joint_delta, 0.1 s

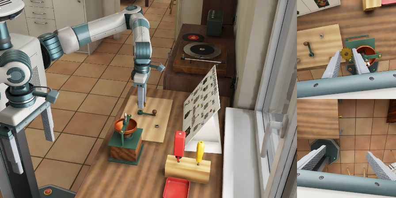R joints -16 129 34 116 -51 85 -139, 448 -357 461, 0 0 -100, 0 -100 0, 128. L joints 106 55 -103 121 -82 85 75, 506 278 249, -1 -1 -100, 17 -99 0, 37. Torso joints 711. Base. Camera 987 -892 1080, -30 79 -54, 93 36 1

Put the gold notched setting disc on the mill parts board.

R500501500499500501500500 L454533474442445470413489 B500500500
